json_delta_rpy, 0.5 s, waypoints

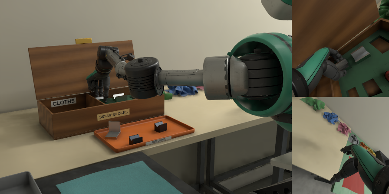R 435 -347 135, 0 0 -100, 100 0 0, 96, tips 15 -12 123, 21 106 124, 4 106 125, -13 107 122, -28 104 102. L 735 338 78, 2 1 -100, -100 -1 -2, 33, tips 16 -22 124, 24 -70 126, 6 -70 126, -10 -43 56, -22 -41 51. Base. Camera -450 814 434, 84 -48 -27, -50 -87 -1

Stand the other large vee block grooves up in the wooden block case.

{"right": {"position": {"x": -0.3, "y": -0.1, "z": 0.2}}, "left": {"position": {"x": -0.8, "y": 0.3, "z": 1.9}, "rotation": {"roll": -0.1, "pitch": 0.0, "yaw": 0.1}, "grip": 0.45, "thumb": {"thumb_x": -0.1, "thumb_y": 5.0, "thumb_z": 0.0}, "index": {"index_x": 0.9, "index_y": -5.0, "index_z": -0.9}, "middle": {"middle_x": 0.1, "middle_y": -4.5, "middle_z": 0.0}, "ring": {"ring_x": -0.1, "ring_y": -0.3, "ring_z": -0.3}, "little": {"little_x": 0.4, "little_y": 0.0, "little_z": 0.0}}}
